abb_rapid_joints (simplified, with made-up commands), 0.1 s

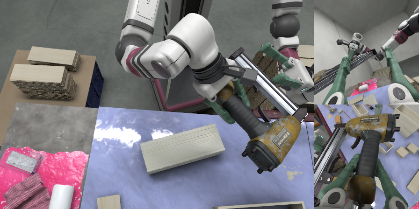R joints 54 38 92 -120 100 9, 554 -164 372, 53 43 -73, 42 -88 -21, 33. L joints 44 -2 48 -56 98 -101, 463 -20 366, -31 -80 52, -95 24 -21, 91. Torso joints 718. Camera 697 -395 885, -37 12 -92, 28 96 1
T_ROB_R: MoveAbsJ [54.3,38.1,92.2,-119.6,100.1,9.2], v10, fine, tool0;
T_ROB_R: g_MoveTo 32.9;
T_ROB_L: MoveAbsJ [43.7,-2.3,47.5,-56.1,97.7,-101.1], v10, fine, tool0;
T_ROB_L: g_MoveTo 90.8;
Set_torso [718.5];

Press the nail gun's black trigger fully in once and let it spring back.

T_ROB_R: MoveAbsJ [54.1,38.5,93.3,-118.8,99.5,10.0], v50, fine, tool0;
T_ROB_R: g_MoveTo 0.0;
T_ROB_L: MoveAbsJ [43.9,-2.0,47.2,-56.1,98.7,-100.3], v50, fine, tool0;
T_ROB_L: g_MoveTo 88.1;
